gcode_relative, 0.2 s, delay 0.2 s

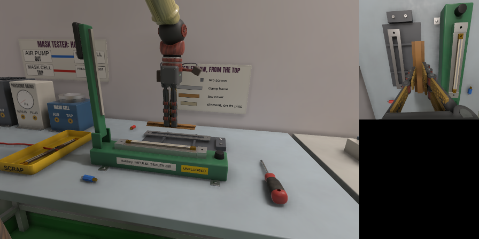R 599 -314 107, 2 0 -100, -97 23 -2, 16. Base. Camera -34 -313 296, 96 -4 -29, -4 -100 3

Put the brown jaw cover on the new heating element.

G91 G1 X-40.2 Y9.6 Z3.8 A0.0 B0.0 C0.0 S0.0
